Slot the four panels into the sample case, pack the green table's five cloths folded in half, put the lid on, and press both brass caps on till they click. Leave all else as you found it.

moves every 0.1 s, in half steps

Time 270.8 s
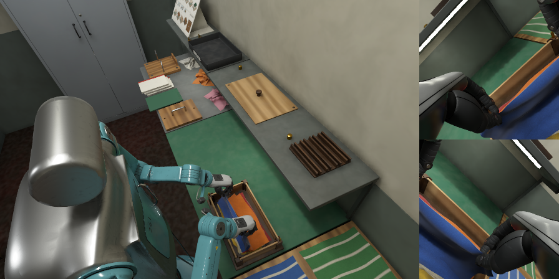C547 R503730340504600501593496536000t517536625i520551623m504549621e460703262 L487730383504600501407504464000t517462625i521448624m504451621e397704398

R477446492 L479446491
R488446496 L490444496
R508448503500500500500 L508448503502500499500
R526454511502500495500 L526454511503500497500
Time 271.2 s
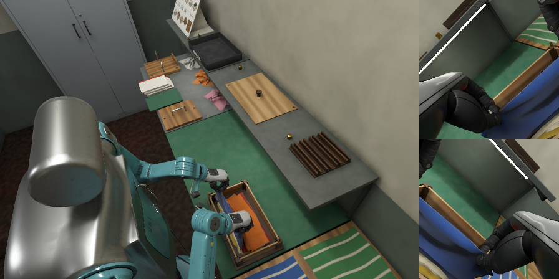C547 R501719339503600501593497536000t517536625i520551623m504549621e462702265 L484719382503600501407503464000t517462625i521448624m504451621e400704398

R541466515503500492500 L541466515503500492500
R549480519501500493500 L549480519503500492500
R554490521502500495500e540482512 L554492521502500495500
R555498523502500495500e551476503 L557496522502500495500
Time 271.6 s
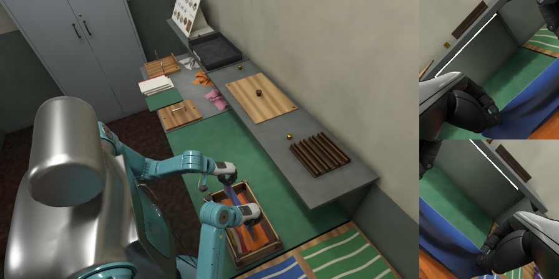C547 R511713343508600503593492536000t517536625i520551623m504549621e468700269 L495714386508600503407508464000t517462625i521448624m504451621e409703399

R557500522502500495500e545478503 L555500523502500495500
R554502521502500495500e530484509 L554504521502500495500e530486520
R552510521504500494500 L552510520501500493500e526484521
R549518519 L547518519502500495500
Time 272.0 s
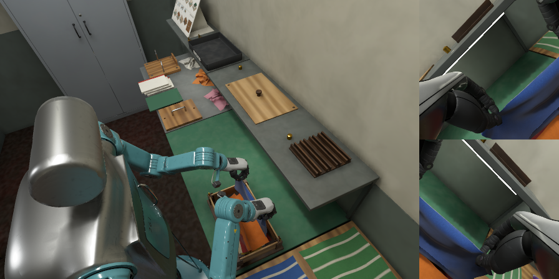C547 R523714348512599504593488536000t517536625i520551623m504549621e476696271 L507714390511599504407512464000t517462625i521448624m504451621e416700402

R531530511501500497500 L531530513
R513538505501500497500 L513538505501500497500
R503536501 L503534501
R499526498 L498526501
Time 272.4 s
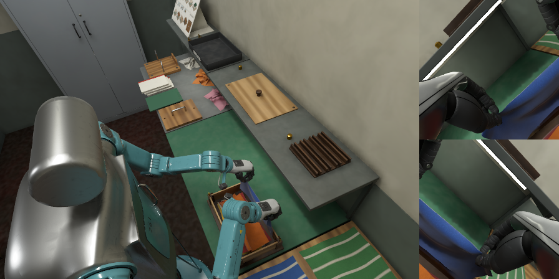C547 R527721349513599505592486536000t517536625i520551623m504549621e475696271 L511721392513599505408514464000t517462625i521448624m504451621e416700402

R495524498 L497524497
R492528497 L492528497
R487528495501500502500 L485528495498500501500
R480528493500500504500 L480530493499500503500
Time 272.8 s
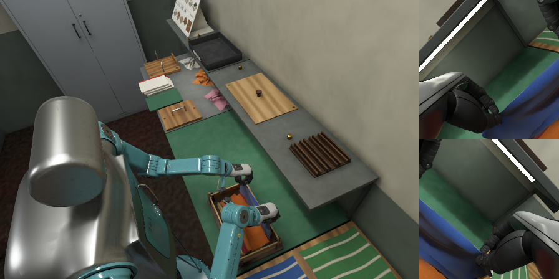C547 R526727349512599505592487536000t517536625i520551623m504549621e473697270 L509727391512599505408513464000t517462625i521448624m504451621e413701401

R474532489498500505500 L474532489498500505500
R469534487497500508500 L469534487497500508500
R464534487495500509500 L466534486495500509500
R464534487495500509500 L463534485496500510500
